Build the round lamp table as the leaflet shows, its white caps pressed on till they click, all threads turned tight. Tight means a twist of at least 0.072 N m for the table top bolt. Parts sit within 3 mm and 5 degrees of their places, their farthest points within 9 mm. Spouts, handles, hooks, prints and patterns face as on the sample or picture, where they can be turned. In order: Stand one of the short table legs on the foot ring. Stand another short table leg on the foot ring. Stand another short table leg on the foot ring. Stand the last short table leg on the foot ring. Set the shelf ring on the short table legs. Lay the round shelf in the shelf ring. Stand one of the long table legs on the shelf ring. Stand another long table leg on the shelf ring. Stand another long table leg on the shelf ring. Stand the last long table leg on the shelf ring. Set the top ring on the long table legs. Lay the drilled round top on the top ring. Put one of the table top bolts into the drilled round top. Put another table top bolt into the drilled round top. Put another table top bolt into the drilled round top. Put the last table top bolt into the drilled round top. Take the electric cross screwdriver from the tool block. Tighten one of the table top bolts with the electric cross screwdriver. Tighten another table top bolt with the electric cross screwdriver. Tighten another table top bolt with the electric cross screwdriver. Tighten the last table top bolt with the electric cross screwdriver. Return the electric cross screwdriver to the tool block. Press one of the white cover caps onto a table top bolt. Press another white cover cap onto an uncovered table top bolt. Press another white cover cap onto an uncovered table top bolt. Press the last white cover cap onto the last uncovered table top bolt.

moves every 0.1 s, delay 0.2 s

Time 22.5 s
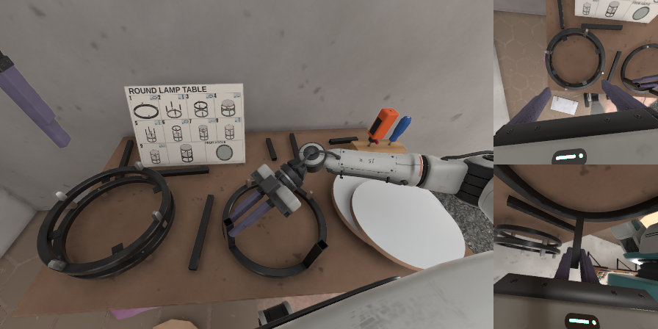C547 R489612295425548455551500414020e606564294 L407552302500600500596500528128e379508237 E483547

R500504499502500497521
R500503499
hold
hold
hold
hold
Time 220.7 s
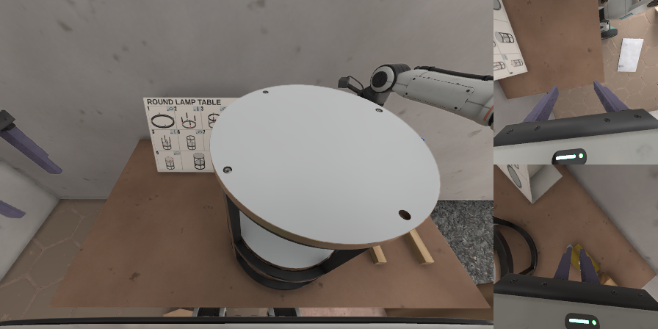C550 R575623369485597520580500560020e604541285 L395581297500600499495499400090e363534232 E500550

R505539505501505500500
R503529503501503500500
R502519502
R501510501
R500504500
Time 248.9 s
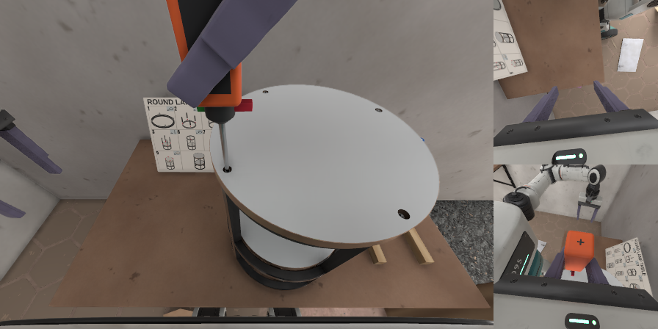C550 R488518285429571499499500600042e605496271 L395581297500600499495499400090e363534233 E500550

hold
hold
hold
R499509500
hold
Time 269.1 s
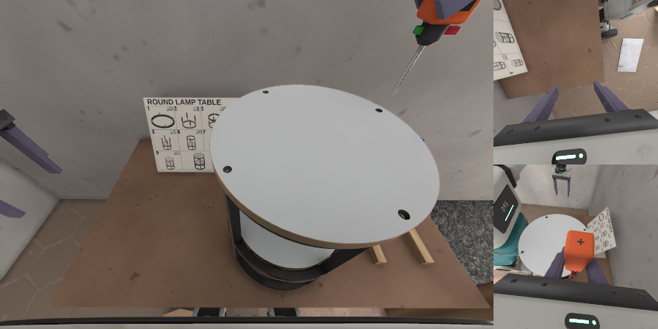C550 R559512323433573509514501599042e622509260 L395581297500600499495499400090e363534233 E500550

R538537527498522495500e512511487
R536541526498521496500e512513486
R534543524499520496500e512516486
R533543522500519497500e511516487
R533544521500519498500e510515487
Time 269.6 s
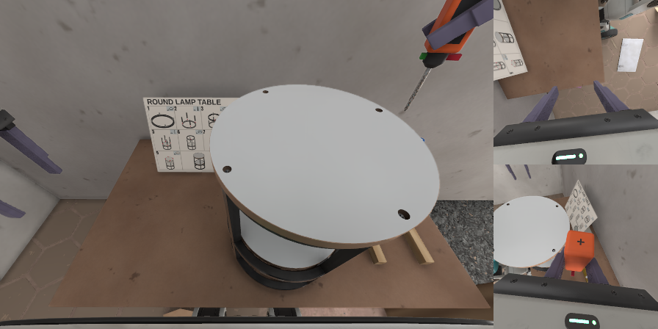C550 R578530337447580529550503586042e628516253 L395581297500600499495499400090e363534233 E500550

R533544522500519498500
R532544522501519498500
R532544522502519499500
R533543522502519500500
R533542522503519500500
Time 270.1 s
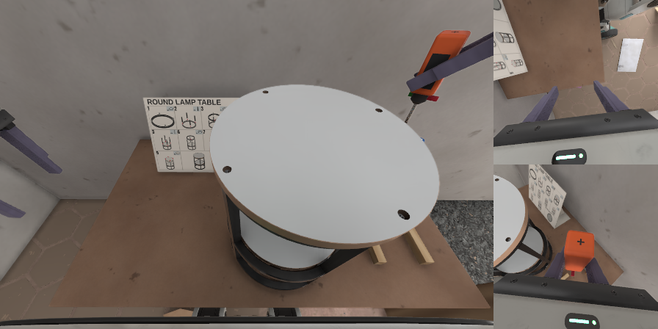C550 R596555349463581545577500563042e633524247 L395581297500600499495499400090e363534233 E500550

R533542522503519500500
R533542522504519501500
R534543522504519501500e500507501
R533542522505519501500e499506505
R531540522505518502500e497506509
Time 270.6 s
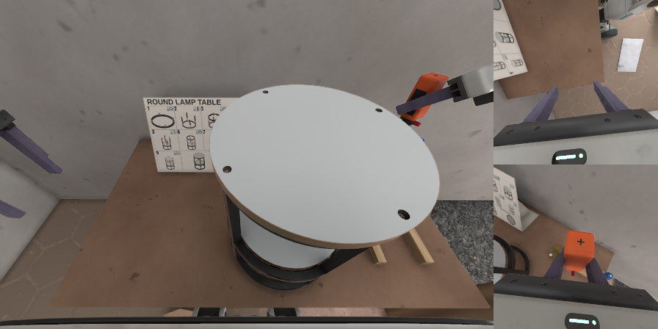C550 R614579361481578560595498532042e634530246 L395581297500600499495499400090e363534233 E500550

R530540520505517502500
R525535516505514502500
R518528512504510501500
R510520507502506500500
R504514503
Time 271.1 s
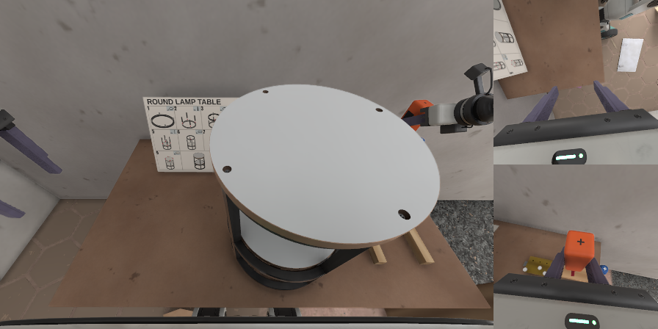C550 R629600371498572569600500503042e632534251 L395581297500600499495499400090e363534232 E500550

R501508501
R500504501
hold
hold
hold
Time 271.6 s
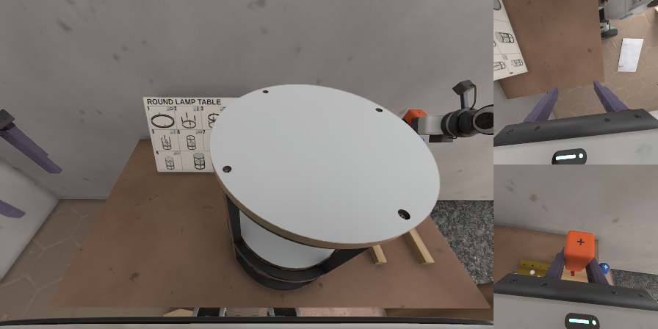C550 R631606372500571570600500499042e631536253 L395581297500600499495499400090e363534233 E500550

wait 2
R500500499
R500502499
R501506499
R501510499
R500515499
R499519499
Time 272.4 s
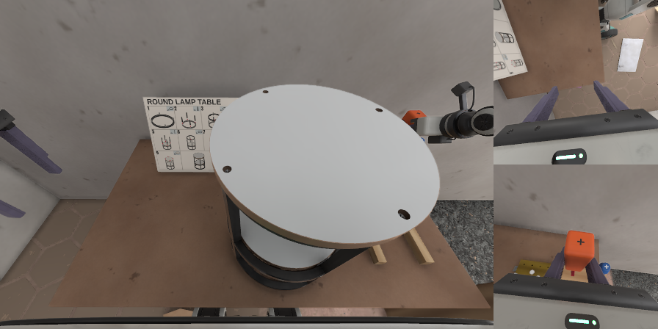C550 R632608372501571570600500499042e631537253 L395581297500600499495499400090e363534233 E500550

R499524500
R500526500
R500523500
R500518500
R500511500e497501506
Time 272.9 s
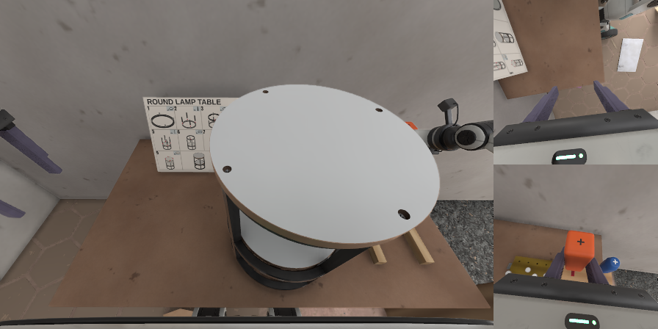C550 R631620372500571570600500499042e629541256 L395581297500600499495499400090e363534233 E500550

R500505500
R500501500
hold
hold
hold
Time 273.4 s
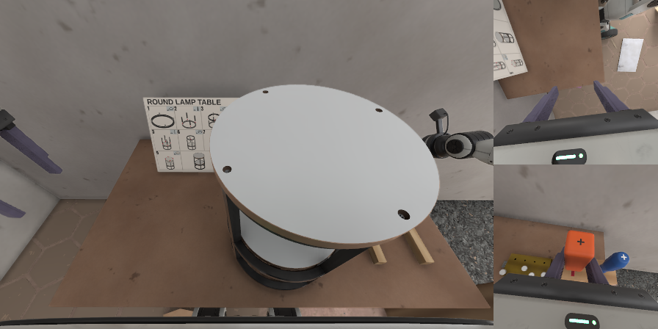C550 R631625372501571570600500499042e628542258 L395581297500600499495499400090e363534233 E500550

R500499500500500501520
hold
hold
R500500499
hold
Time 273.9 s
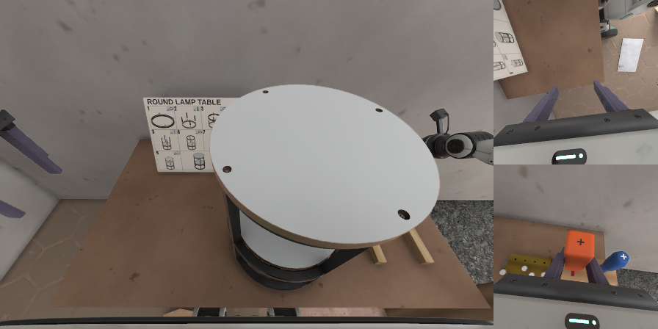C550 R631625372500571570600501499061e628542258 L395581297500600499495499400090e363534233 E500550

hold
R500499498
R500495495
R500488490
R500480485
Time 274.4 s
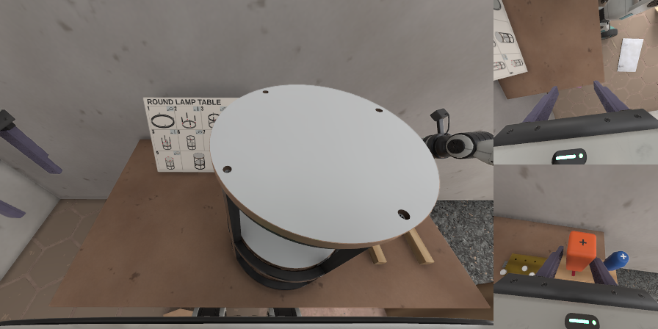C550 R631624371500571570600501499062e629541257 L395581297500600499495499400090e363534233 E500550

R500474482
R500469482
R500464486
R499460491
R495462495499500499468
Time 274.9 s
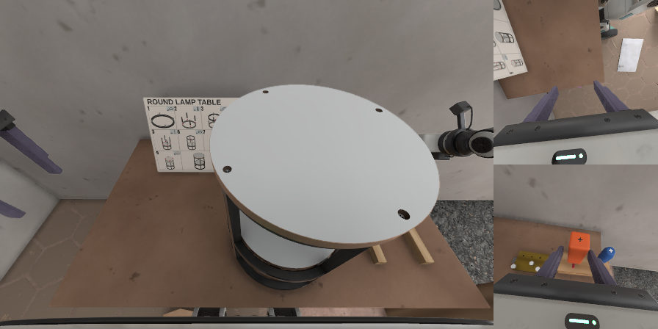C550 R632611363500571570600501499062e634536244 L395581297500600499495499400090e363534233 E500550

R490466496497502497500
R481479494494505496500
R471495491491508494500
R467513489488511494500e490491529
R468530488485514497500e486491537
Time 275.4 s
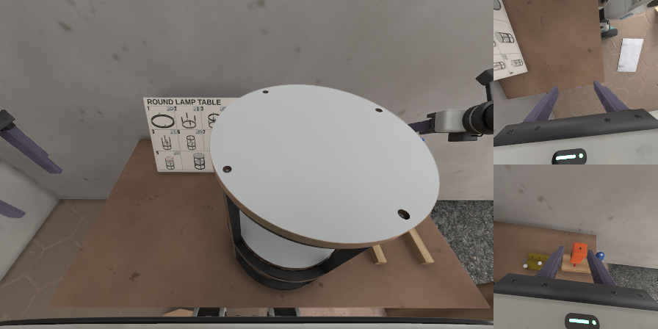C550 R625595359507575565600496494038e635533243 L395581297500600499495499400090e363534233 E500550

R474543492484515502500
R481552498485514506500
R487553504486511508500
R491549510488507510500
R494544514492504509500
